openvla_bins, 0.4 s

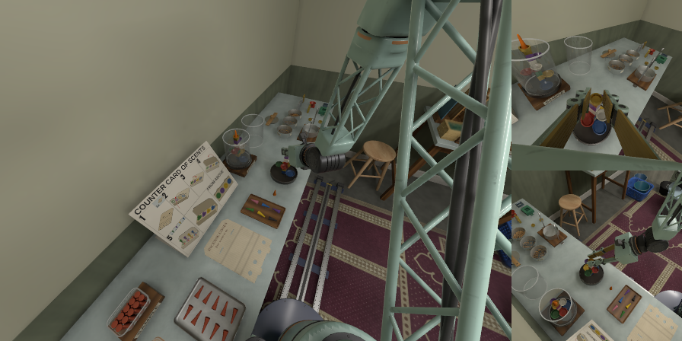R 166 -102 862, -15 -19 97, 98 -15 13, 32. Base. Camera 781, 0 -66 -76

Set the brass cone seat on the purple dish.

128 128 128 128 128 128 78 128 128 128
